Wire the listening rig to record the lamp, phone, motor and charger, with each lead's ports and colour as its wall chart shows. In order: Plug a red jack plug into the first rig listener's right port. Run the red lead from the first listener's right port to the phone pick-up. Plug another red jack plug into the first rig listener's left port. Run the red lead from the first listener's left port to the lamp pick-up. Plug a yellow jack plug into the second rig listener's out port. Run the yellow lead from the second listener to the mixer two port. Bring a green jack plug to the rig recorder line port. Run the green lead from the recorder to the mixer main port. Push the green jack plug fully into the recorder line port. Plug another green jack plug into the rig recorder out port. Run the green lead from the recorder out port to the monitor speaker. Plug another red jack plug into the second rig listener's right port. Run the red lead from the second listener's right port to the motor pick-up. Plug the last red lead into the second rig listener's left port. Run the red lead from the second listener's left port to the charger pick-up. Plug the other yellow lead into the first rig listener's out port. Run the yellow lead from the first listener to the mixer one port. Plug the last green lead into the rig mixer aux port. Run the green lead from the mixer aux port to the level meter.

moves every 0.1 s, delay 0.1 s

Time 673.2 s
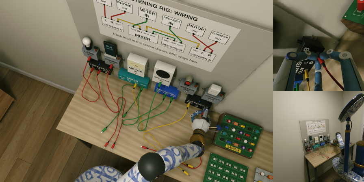C568 R595794339535540585484592463008t500489632i512506633m489506633e516714265

R500497503i486498493m514497492
R501497501
R502498501i486497492
R502500501
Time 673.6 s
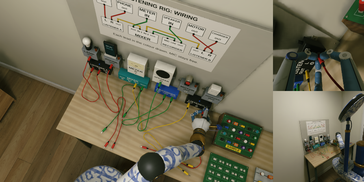C568 R595794340535540585484592463009t500489632i511506633m489506634e516714265

Ri485497491m515496491
R500500502i485497491m515496490
hold
R500500502m516496490
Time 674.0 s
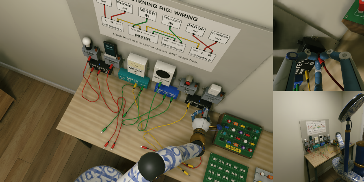C568 R595794340535540585484592463008t500489632i511506633m489506634e516715265

Ri484497490
Rm516496489
Rt500497500i486498490m514497489
Rt500495500i489500491m512498490
Rm511499490
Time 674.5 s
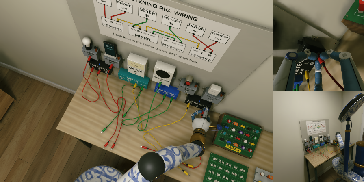C568 R595794340535540585484592463010t500488632i511506633m488506633e516715265

Ri490500491
Ri490500492m510499491
Ri490500493
Rt500497501i492501494m508500493
